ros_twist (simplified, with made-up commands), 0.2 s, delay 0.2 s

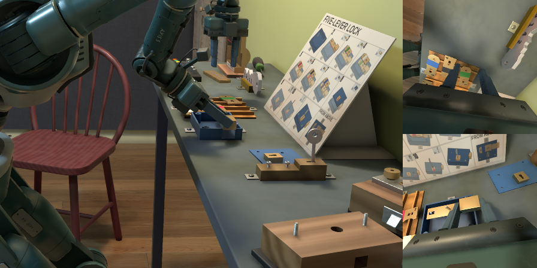R 449 -41 47, 80 0 -60, 0 -100 0, 44. L 517 327 101, 0 0 -100, 99 15 0, 45. Base. Camera 153 -1429 438, 17 94 -29, 99 -16 5

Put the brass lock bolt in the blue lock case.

right_twist: {linear: {x: 0.000, y: -0.003, z: -0.005}, angular: {x: -0.04, y: 0.02, z: 0.02}}
right_gripper: {position: 0.034}
left_twist: {linear: {x: 0.000, y: 0.000, z: 0.000}, angular: {x: 0.00, y: 0.00, z: 0.00}}
left_gripper: {position: 0.045}
cmd_vel: {linear: {x: 0.000, y: 0.000}, angular: {z: 0.00}}
